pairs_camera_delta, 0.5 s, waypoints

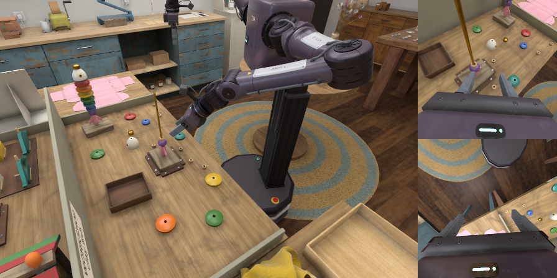R -171 -505 1162, -1 79 62, 12 61 -78, 110. L -119 -40 844, -69 45 56, 23 -60 77, 55. Camera 626, 0 -79 -61

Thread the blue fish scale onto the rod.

R: position x=-2 y=+1 z=+0 rotation rx=+0.1 ry=+0.0 rz=-0.2 | L: position x=-53 y=-42 z=+107 rotation rx=-0.3 ry=+0.0 rz=+0.0 grip=+1
